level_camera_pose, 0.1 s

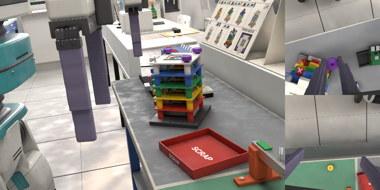R -87 170 476, 0 100 0, 4 0 100, 128. L -35 194 1034, 0 100 -1, -6 1 100, 24. Base. Camera 379, -3 30 95, 99 11 0
R478543369500600500504500600128 L491549508500600499494501600024 B500500500

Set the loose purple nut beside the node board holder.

L489559513500600501539499592021
